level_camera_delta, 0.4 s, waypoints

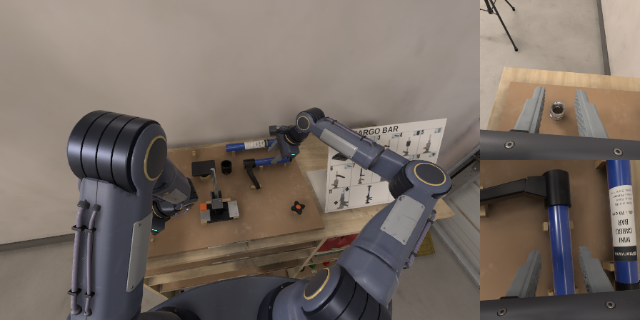R 129 625 557, -39 91 16, -16 -24 96, 42. L -323 638 276, -76 64 -13, -16 0 99, 33. Base. Camera 723, 0 76 65, 100 0 0

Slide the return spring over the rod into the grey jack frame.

R500500500 L500528499500500500500 B500500500
